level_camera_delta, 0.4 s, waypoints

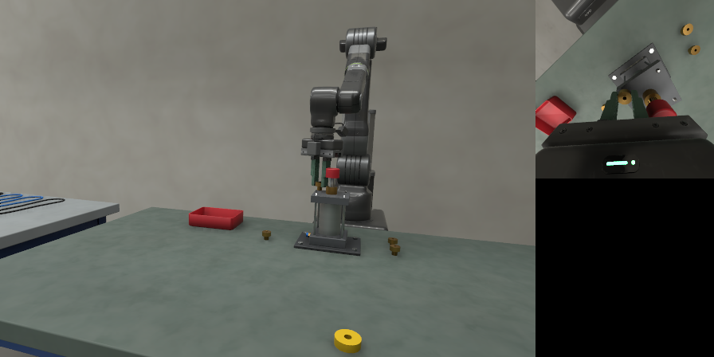R 151 135 912, 0 100 0, 69 0 -73, 23. Base. Camera 300, 0 14 99, 100 -3 0

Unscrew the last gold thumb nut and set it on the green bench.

R502499501500598500515 B500500500
